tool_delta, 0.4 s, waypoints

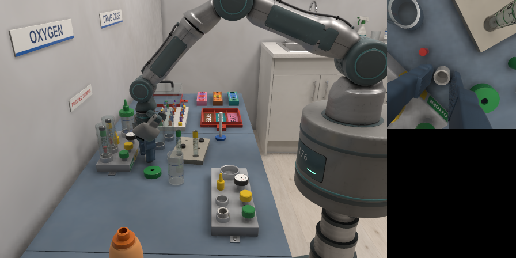R -162 523 974, 1 100 0, 53 0 -85, 32. Base. Camera 549, -1 40 92, 100 2 0

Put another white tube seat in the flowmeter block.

R501497505500499499499 B501499500
